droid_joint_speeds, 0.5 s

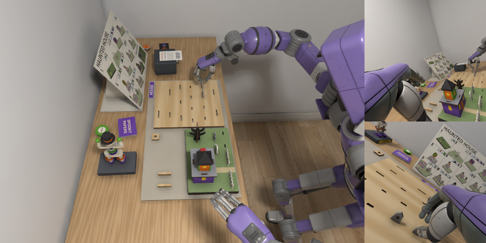R joints 120 80 -79 97 80 -58 16, 565 -415 79, 6 0 -100, 100 6 6, 14, tips 15 32 124, 24 61 125, 7 61 126, -10 40 66. L joints 112 83 -58 105 134 -53 -19, 498 248 230, 12 -56 -82, -70 53 -47, 96, tips 15 12 123, 21 -106 124, 4 -106 125, -13 -107 122. Torso joints 314. Base. Camera 629 485 887, 2 -62 -78, -100 -4 0

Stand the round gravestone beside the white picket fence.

[-0.05, 0.00, -0.01, -0.09, 0.04, 0.07, -0.10, 0.85, 0.000, 0.000, 0.000, 0.000, 0.000, 0.000, 0.000, 0.000, 0.000, 0.000, 0.000, 0.000, 0.00, 0.00, 0.00, 0.00, 0.00, 0.00, 0.00, 0.00, 0.000, 0.000, 0.000, 0.000, 0.000, 0.000, 0.000, 0.000, 0.000, 0.000, 0.000, 0.000, 0.000, 0.000, 0.000, 0.000]
